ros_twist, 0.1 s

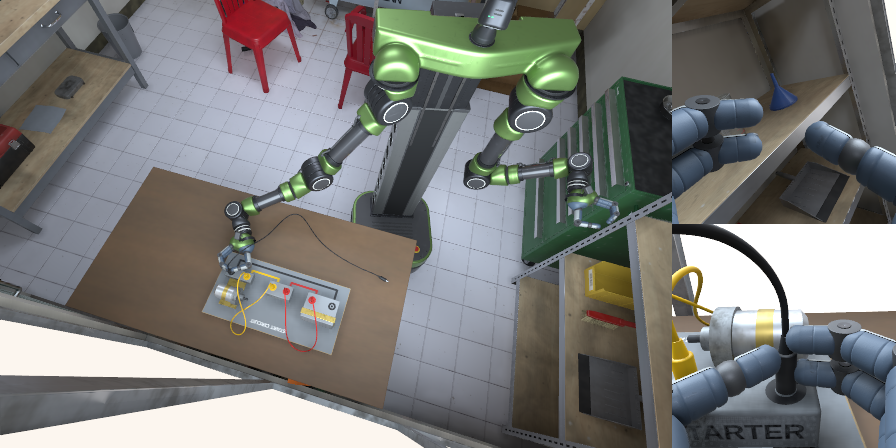R 533 -731 932, 97 -26 3, -26 -96 7, 4, tips 0 -10 128, 12 10 130, -12 12 130. L 376 528 1124, 92 37 12, 38 -81 -45, 24, tips 0 21 129, 12 -20 131, -12 -20 131. Base. Camera 871 -388 2095, -42 2 -91, -3 100 4

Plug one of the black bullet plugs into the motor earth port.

right_twist: {linear: {x: -0.001, y: -0.001, z: 0.018}, angular: {x: 0.00, y: 0.00, z: 0.00}}
right_gripper: {position: 0.000}
right_thumb: {thumb_x: 0.000, thumb_y: 0.000, thumb_z: 0.000}
right_index: {index_x: 0.000, index_y: 0.000, index_z: 0.000}
right_middle: {middle_x: 0.000, middle_y: 0.000, middle_z: 0.000}
left_twist: {linear: {x: 0.000, y: 0.000, z: 0.000}, angular: {x: 0.00, y: 0.00, z: 0.00}}
left_gripper: {position: 0.024}
left_thumb: {thumb_x: 0.000, thumb_y: 0.000, thumb_z: 0.000}
left_index: {index_x: 0.000, index_y: 0.000, index_z: 0.000}
left_middle: {middle_x: 0.000, middle_y: 0.000, middle_z: 0.000}
cmd_vel: {linear: {x: 0.000, y: 0.000}, angular: {z: 0.00}}
